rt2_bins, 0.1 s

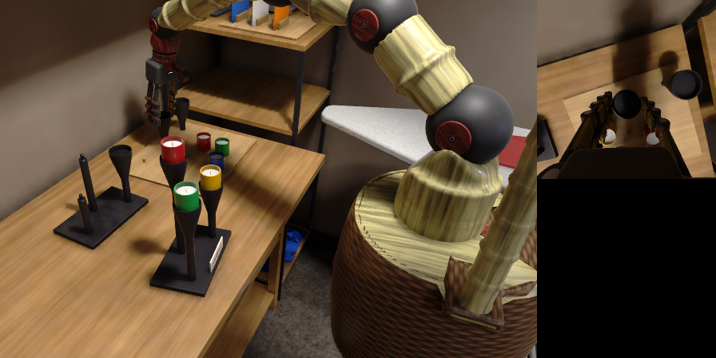R 810 -317 114, 16 -5 -99, -30 -96 0, 52. Base. Camera 141 703 728, 25 -78 -57, -94 -34 5

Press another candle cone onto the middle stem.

0 128 128 128 128 128 128 177 128 128 128
